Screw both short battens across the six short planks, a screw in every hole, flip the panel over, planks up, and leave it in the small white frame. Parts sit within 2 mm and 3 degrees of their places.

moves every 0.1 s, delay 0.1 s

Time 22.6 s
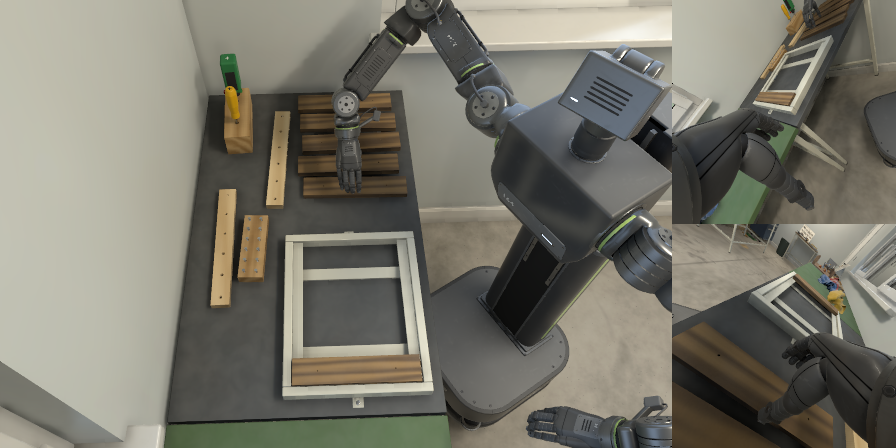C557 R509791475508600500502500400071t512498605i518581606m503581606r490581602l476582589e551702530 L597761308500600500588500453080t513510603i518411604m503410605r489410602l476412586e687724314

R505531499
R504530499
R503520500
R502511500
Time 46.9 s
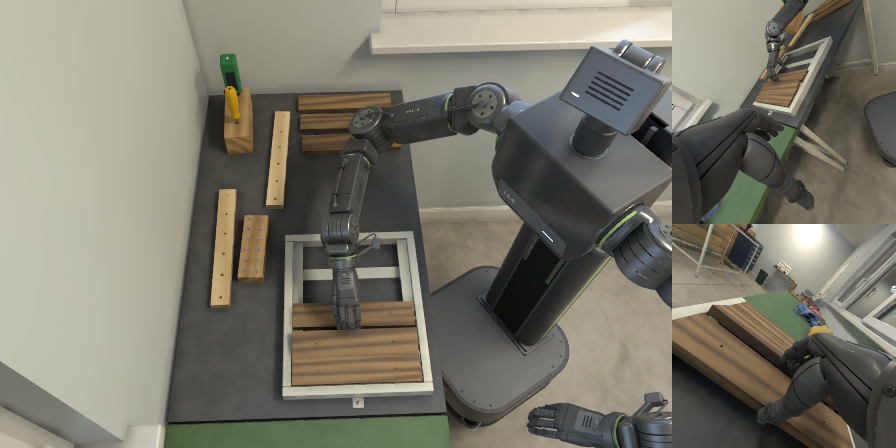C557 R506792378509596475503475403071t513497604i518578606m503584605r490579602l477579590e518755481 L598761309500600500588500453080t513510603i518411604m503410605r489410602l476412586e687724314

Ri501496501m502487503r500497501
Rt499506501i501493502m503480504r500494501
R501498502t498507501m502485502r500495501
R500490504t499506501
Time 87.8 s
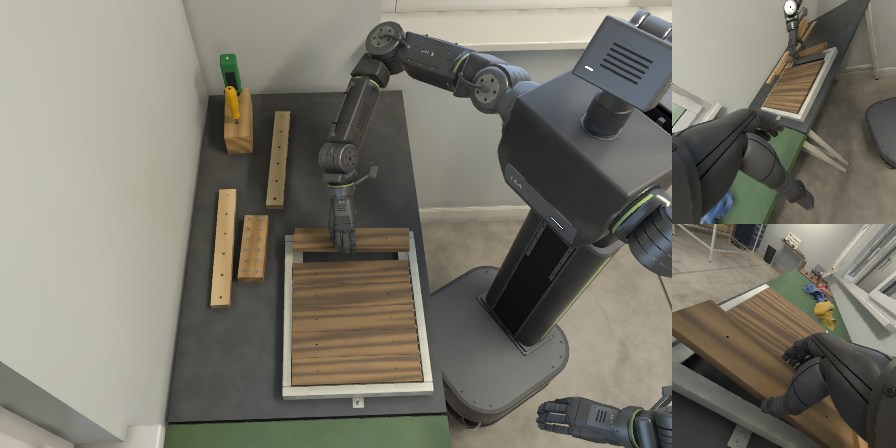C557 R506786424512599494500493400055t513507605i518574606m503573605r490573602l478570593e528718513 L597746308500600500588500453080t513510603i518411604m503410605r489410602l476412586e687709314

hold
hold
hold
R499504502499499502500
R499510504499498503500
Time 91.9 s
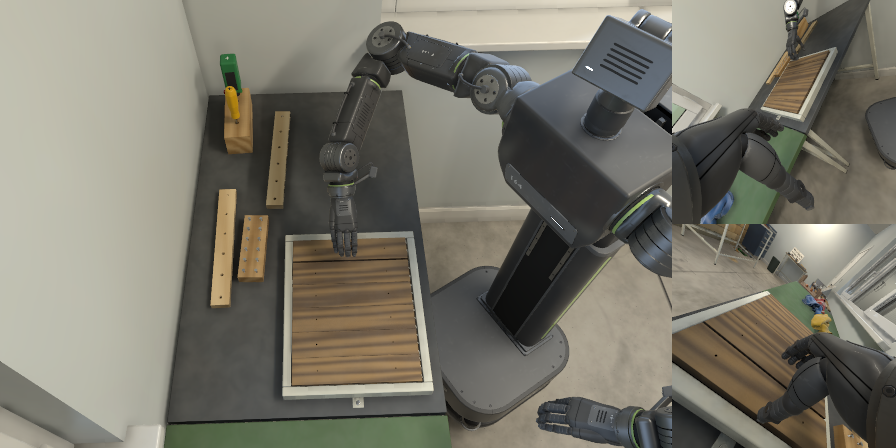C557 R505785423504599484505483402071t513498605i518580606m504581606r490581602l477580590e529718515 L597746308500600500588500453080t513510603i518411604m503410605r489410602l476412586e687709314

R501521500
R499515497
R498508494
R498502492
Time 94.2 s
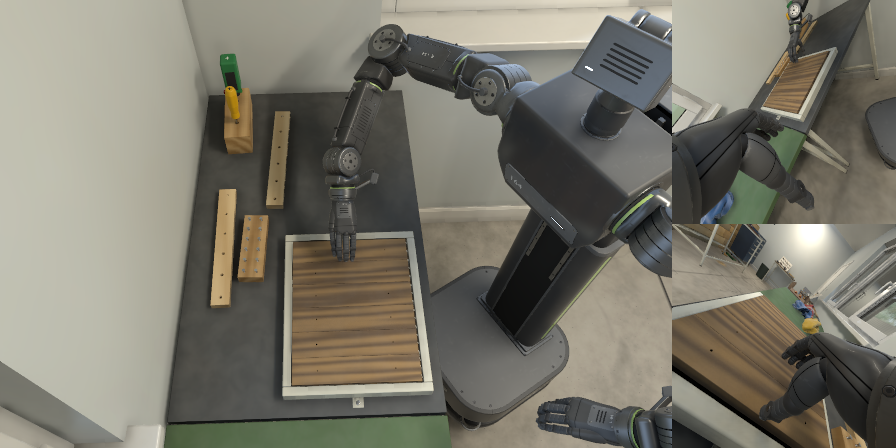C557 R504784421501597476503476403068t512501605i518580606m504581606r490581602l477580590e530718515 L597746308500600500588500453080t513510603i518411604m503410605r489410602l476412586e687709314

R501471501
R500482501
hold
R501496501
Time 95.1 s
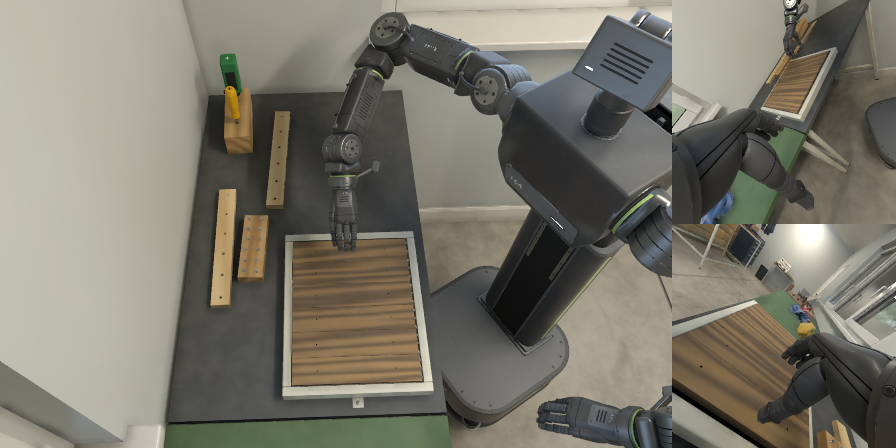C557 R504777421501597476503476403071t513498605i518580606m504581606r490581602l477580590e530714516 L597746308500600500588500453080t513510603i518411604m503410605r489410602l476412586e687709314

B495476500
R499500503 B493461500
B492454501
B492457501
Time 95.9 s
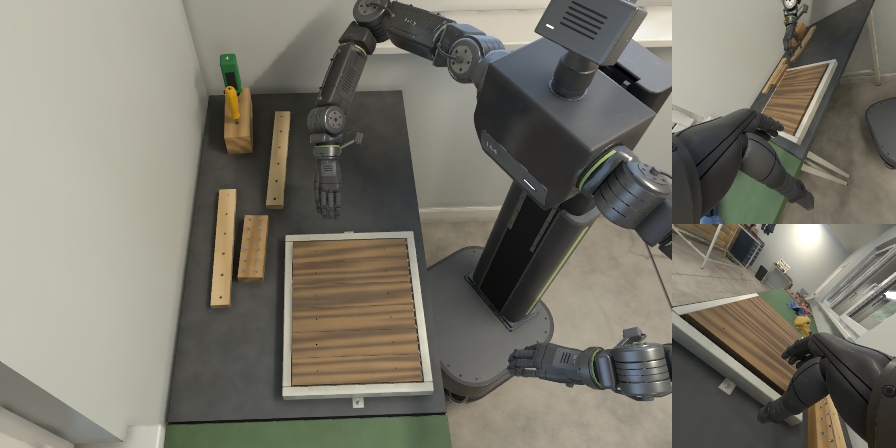C557 R495777443501597475503475403071t513498605i518580606m504581606r490581602l477580590e522714537 L588745330500600499588500453080t513510603i518411604m503410605r489410602l476412586e679709335

hold
hold
hold
hold
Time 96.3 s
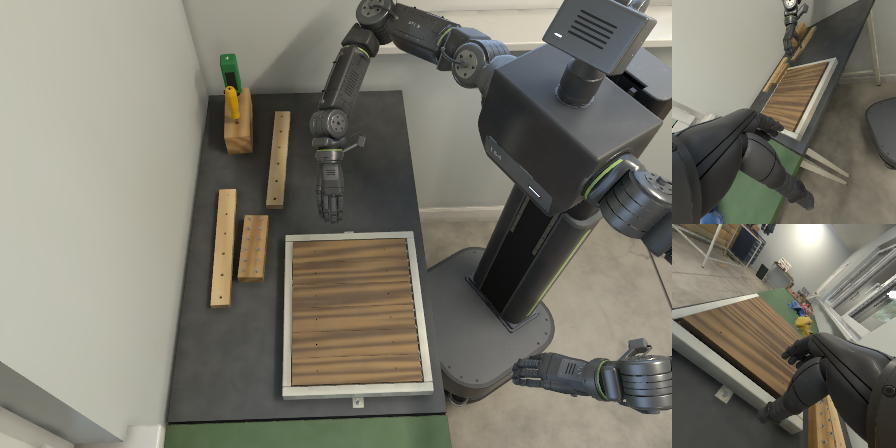C557 R496777440501597476504476403071t513498605i518580606m504581606r490581602l477580590e522714536 L590746327500600500588500453080t513510603i518411604m503410605r489410602l476412586e680709334

hold
hold
hold
hold
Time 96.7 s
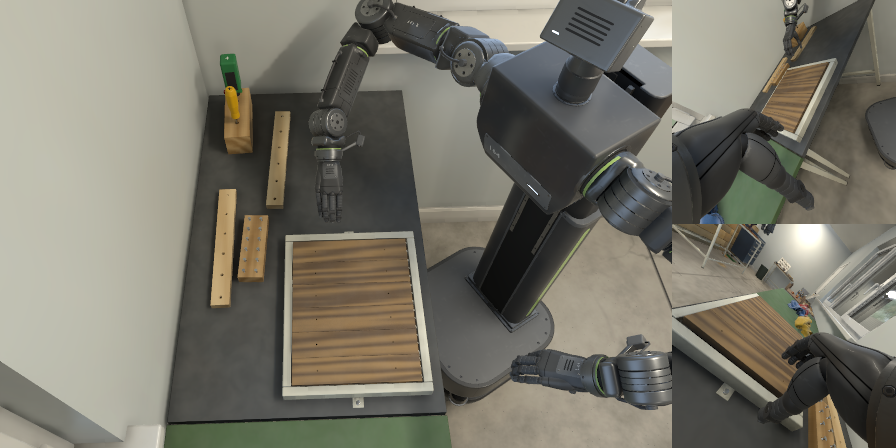C557 R496777441501597476503476403071t513498605i518580606m504581606r490581602l477580590e522714536 L589746328500600500588500453080t513510603i518411604m503410605r489410602l476412586e680709334

hold
hold
R499500500500501500500t500499500l500499500
R489500498501508499500t500503500i499496500m500496500r500496500l500495502
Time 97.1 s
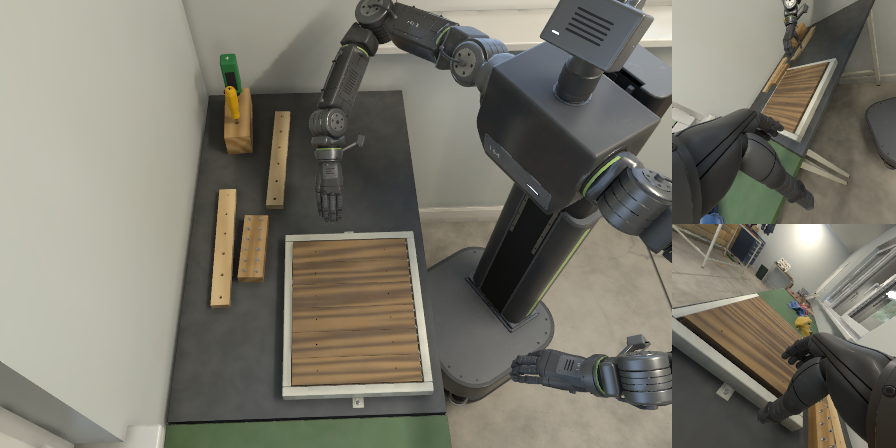C557 R496777441501597476503476403071t513498605i518580606m504581606r490581602l477580590e522714536 L589746328500600500588500453080t513510603i518411604m503410605r489410602l476412586e680709334

R478500497502516498500
R464501495503525497500i500496500m500496500r500496500
R455501494504531497500t500503500i500496500m500496500r500496500
R449501492504535497500t500503500m500496500
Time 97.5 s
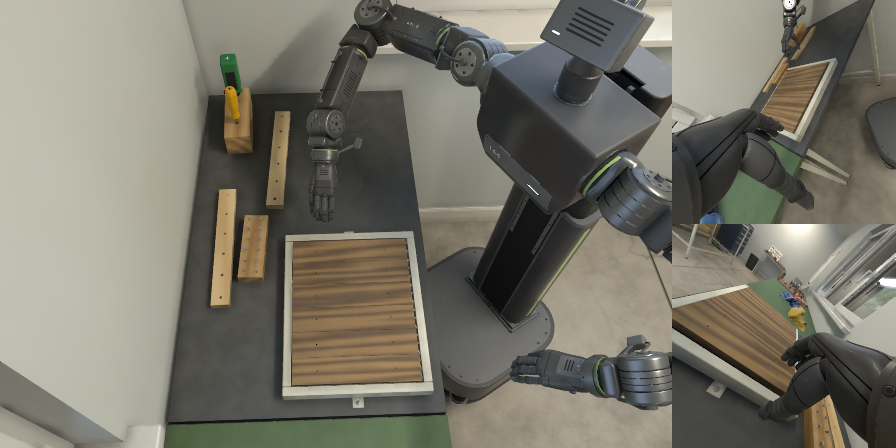C557 R488777440499598478486479403063t513501605i518576606m504577606r490577602l477576592e521716534 L589746328500600500588500453080t513510603i518411604m503410605r489410602l476412586e680709334

R447501492504537497500
R445500492504538497500t500503500r500499500
R445500492504539496500i500499500m500499499
R444500492503539496500t501514500i500492500m500496499
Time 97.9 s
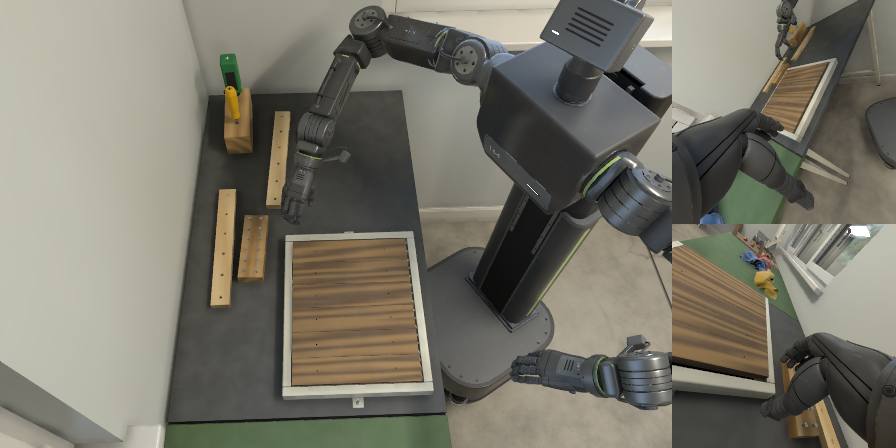C557 R474778438497599483455484412057t513504605i517574606m504573606r490574602l477576592e518721530 L589746328500600500588500453080t513510603i518411604m503410605r489410602l476412586e680709334

R444501492503539496500t500499500i500501500m499500500
R444501492502539495500t500498499i500502499m500501500
R445502492502538495500m500502500
R444504492501538495500i500501500
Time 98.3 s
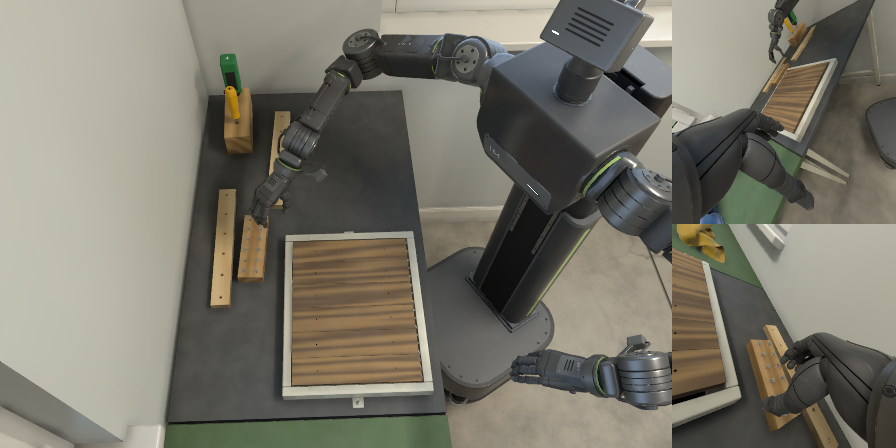C557 R454779435497599489419491442053t513507605i517572605m503573605r490574602l477575592e513732516 L589746328500600500588500453080t513510603i518411604m503410605r489410602l476412586e680709334

R443507492501538495500t500499500
R441515492501536495500
R443523492501533495500
R454529493501524496500
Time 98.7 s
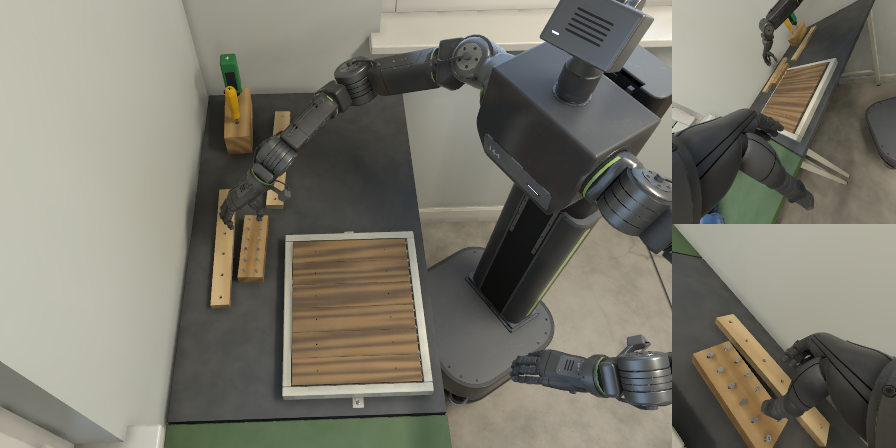C557 R439781433499599490404496473055t513505604i517573605m503573605r490574602l477575592e509736503 L589746328500600500588500453080t513510603i518411604m503410605r489410602l476412586e680709334

R467528495501515498500
R482520498
R492511500
hold
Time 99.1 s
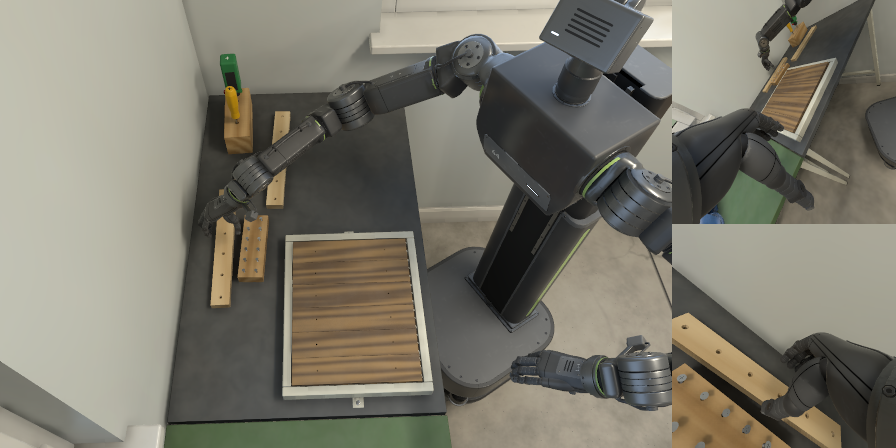C557 R425789431501600491400500494055t513505604i517573605m503573605r490574602l477575592e506738486 L589746327500600500588500453080t513510603i518411604m503410605r489410602l476412586e680709335

hold
hold
hold
R500512499
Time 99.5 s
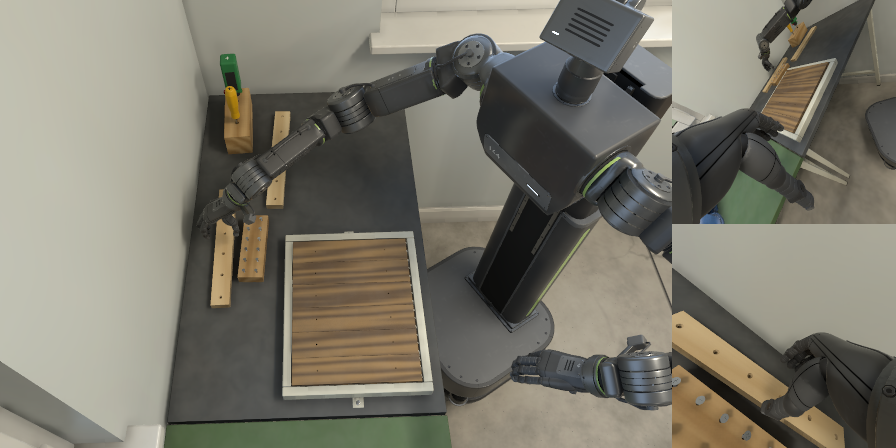C557 R425790430500600491400500494055t513505604i517573605m503573605r490574602l477575592e506738485 L589746328500600500588500453080t513510603i518411604m503410605r489410602l476412586e680709335

R500524498
R500531498
R501530498
R501521499
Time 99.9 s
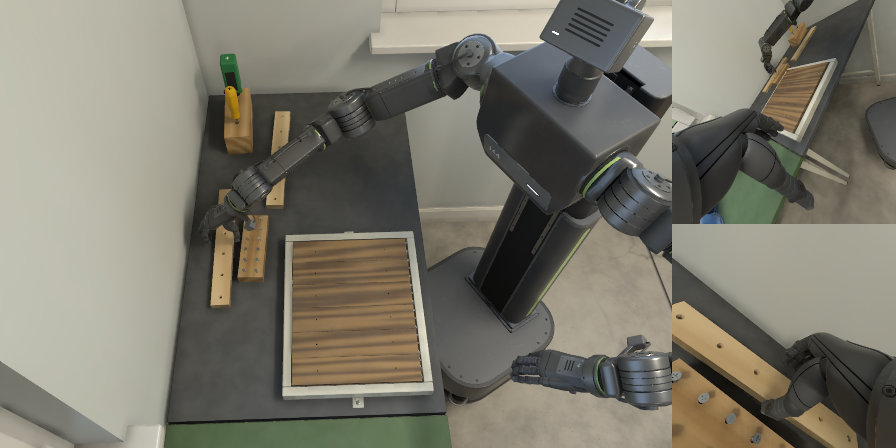C557 R425797430501600491400500494055t513505604i517573605m503573605r490574602l477575592e506740483 L589746328500600500588500453080t513510603i518411604m503410605r489410602l476412586e680709335

hold
hold
hold
hold
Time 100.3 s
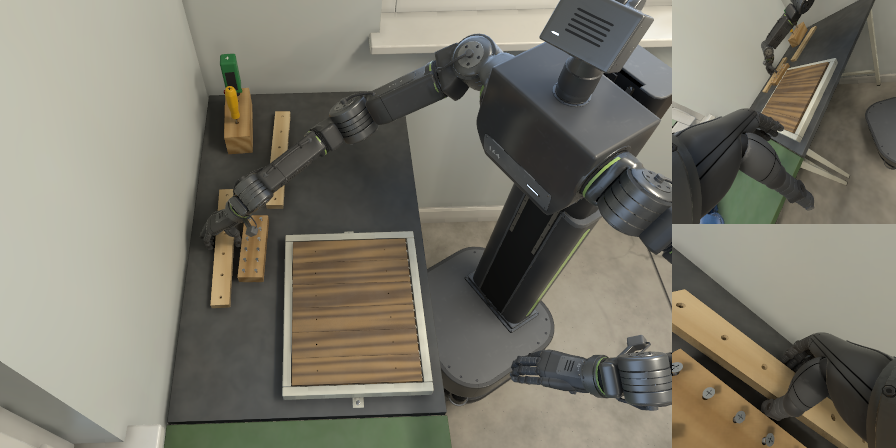C557 R425801429500600491400500494055t513505604i517573605m503573605r490574602l477575592e507741480 L589746328500600500588500453080t513510603i518411604m503410605r489410602l476412586e680709335

Rt500503500i500498500m500497500r500498500l500497500
Rt500509500i500492500m500492500r500492500l500492500
Rt500512500i500488500m500488500r500488500l500489500
Rt500503500i500499500m500499500r500494500l499496500
Rt500509499i500497500m500499500r500497500l500498500
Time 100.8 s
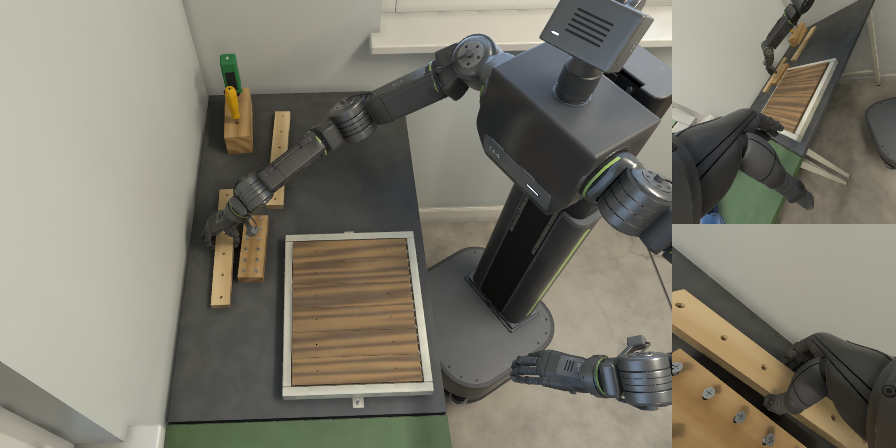C557 R425801429500600491400500494041t513512605i517565606m503565605r490565603l477566592e507741480 L589746328500600500588500453080t513510603i518411604m503410605r489410602l476412586e680709335

Rt501520496i500493499m500498499
Rt502524495i500489498m500495499r500496499
Rt501521495r500495499
R500497501t501524494i500486497m500491498l500496500
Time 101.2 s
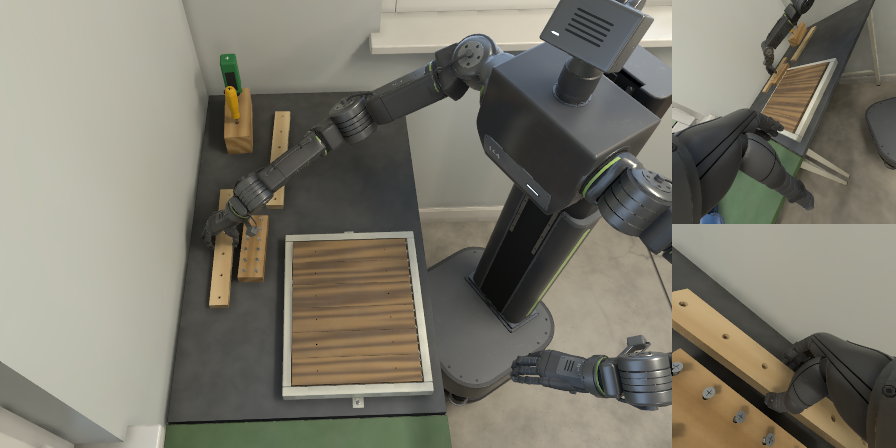C557 R425801429500600491400500494039t513515604i518566605m503567605r490566602l477565592e507741480 L589746328500600500588500453080t513510603i518411604m503410605r489410602l476412586e680709335

R501486501
R501471500e494490511
R505453498
R510442494
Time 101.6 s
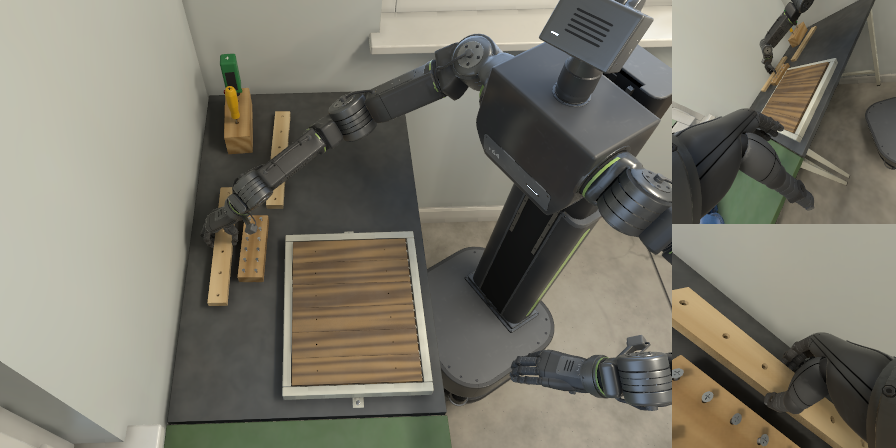C557 R425796429500600491400500495039t513514605i518565605m503565605r489565602l477562592e507740481 L589746328500600500588500453080t513510603i518411604m503410605r489410602l476412586e680709335

R525447483
R539460471
R552476461500501500500
R558488456
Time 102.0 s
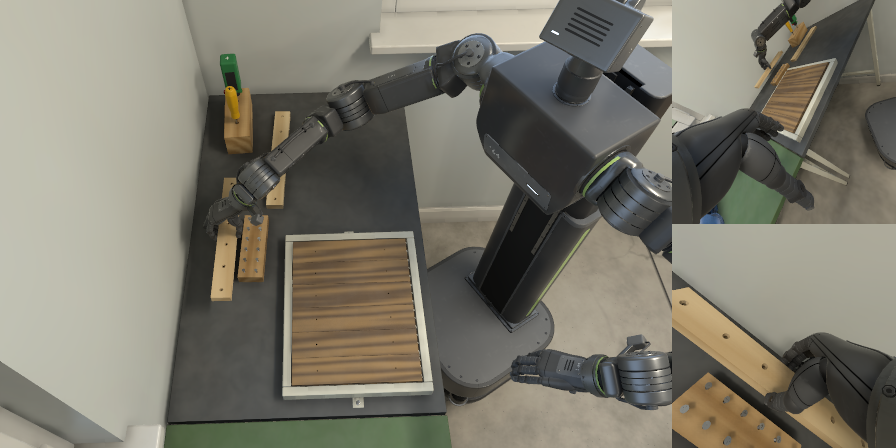C557 R434781422500600491400499495039t513514605i518565605m503565605r489565602l477561592e506738487 L589746328500600500588500453080t513510603i518411604m503410605r489410602l476412586e680709335

R561495453e506512485
R562498452e505510480
R562499451e494492480
R563499451500500499500e482469478
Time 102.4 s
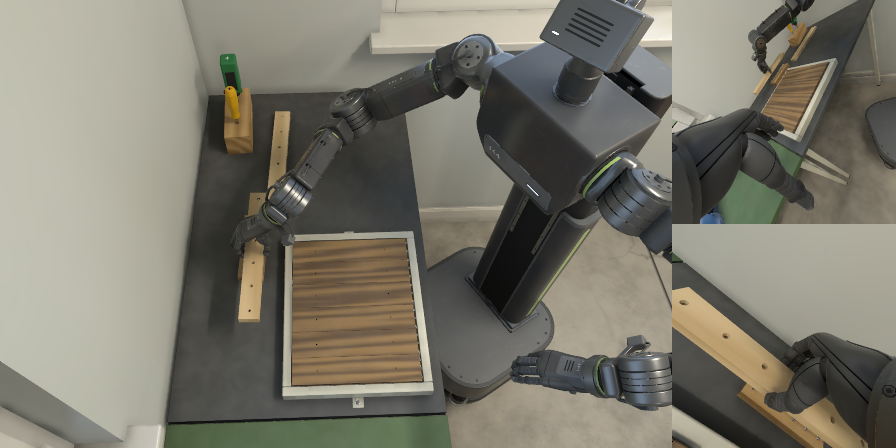C557 R451780409499600491400499496039t513514605i518565605m503565605r489565602l477561592e507741484 L589746328500600500588500453080t513510603i518411604m503410605r489410602l476412586e680709335

R562501452e474451472
R561504455e476447463
R558512459501501499500e485458456
R553518463e495472453
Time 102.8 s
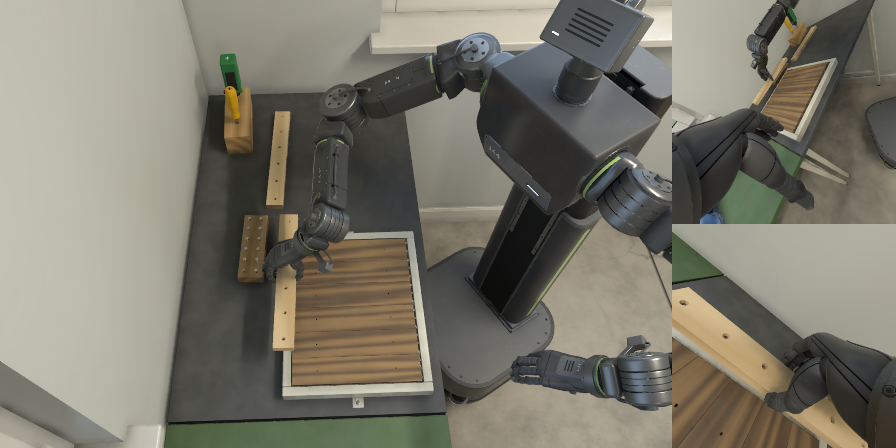C557 R470780393500600491400499496039t513514605i518565605m503565605r489565602l477561592e501730476 L589746327500600500588500453080t513510603i518411604m503410605r489410602l476412586e680709335

R543523470e501483457
R531523478e504491466
R518517488e504496478
R509509495e502498489
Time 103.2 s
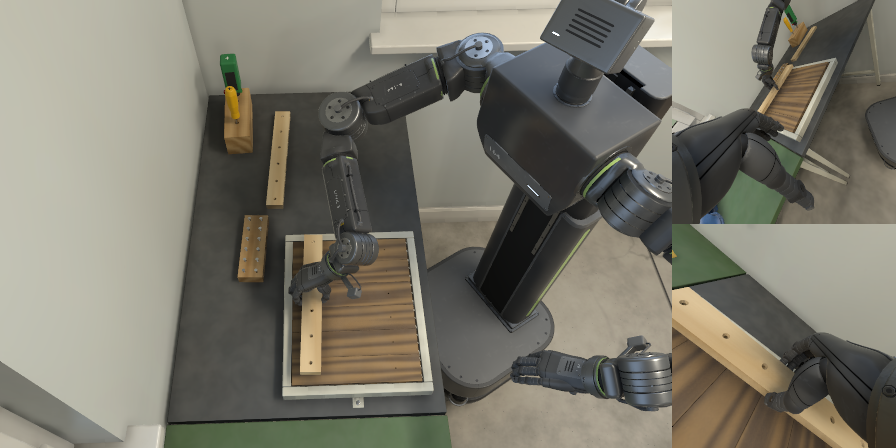C557 R483787384500600492400500497039t513514605i518565605m503565605r489565602l477561592e500723463 L590746327500600500588500453080t513510603i518411604m503410605r489410602l476412586e680709335

hold
hold
hold
Rt500525493
hold
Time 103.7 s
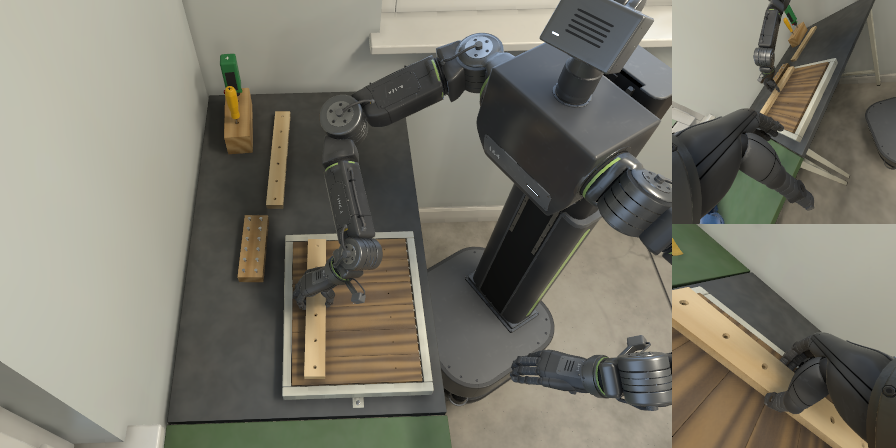C557 R484789383500600492400500496039t513514604i518565605m503565605r489565602l477561592e501723460 L589746327500600500588500453080t513510603i518411604m503410605r489410602l476412586e680709335

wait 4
R500501502
R500503502500499499500e500498497
R500505502e500496495
R500505501e499492496
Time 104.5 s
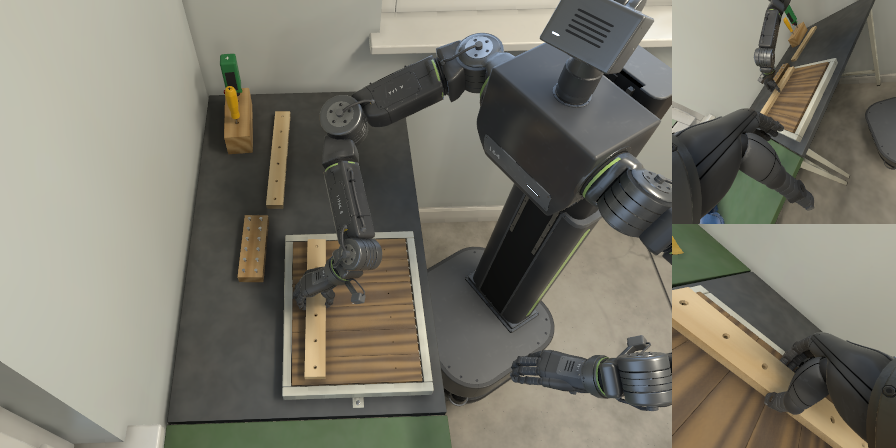C557 R484790383501600492400500496039t513514604i518565605m503565605r489565602l477561592e501723460 L589746327500600500588500453080t513510603i518411604m503410605r489410602l476412586e680709335

hold
R500501501t499524494i499487498
hold
hold
